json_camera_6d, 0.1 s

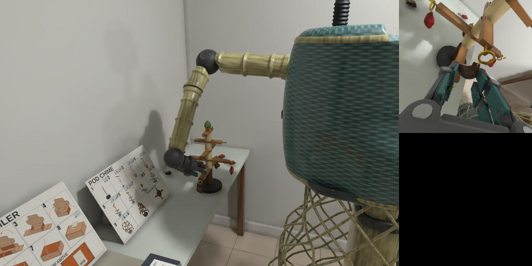R -1 182 1381, 46 33 82, 88 -26 -39, 36. Base. Camera 803, -4 -94 -33
{"arm": {"position": [-0.001, 0.182, 1.381], "rotation": [-0.084, -0.907, 0.412, 0.882, -0.260, -0.393], "gripper": 0.036}, "base": [0.000, 0.000, 0.000]}

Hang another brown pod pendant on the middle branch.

{"arm": {"position": [0.005, 0.180, 1.395], "rotation": [-0.084, -0.907, 0.413, 0.882, -0.261, -0.393], "gripper": 0.034}, "base": [0.000, 0.000, 0.000]}
